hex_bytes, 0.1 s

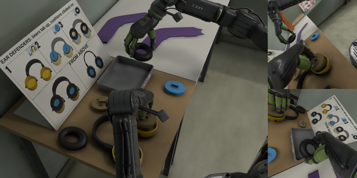R 36 631 814, 1 100 0, -91 1 -42, 76, tips 15 4 126, 21 94 126, 4 95 126, -13 91 122, -27 92 108. L 39 683 540, 3 99 10, -41 11 -91, 2, tips 16 -39 123, 21 -56 125, 4 -57 125, -13 -54 122, -28 -55 109. Camera 760, 0 72 69, 100 -1 0

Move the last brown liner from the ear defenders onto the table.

8007FF8008008008005E18008008008008008008008008008008008008008008007FD6E87B4800800800FFF8008008008008008008028127FC80080080080C80B800
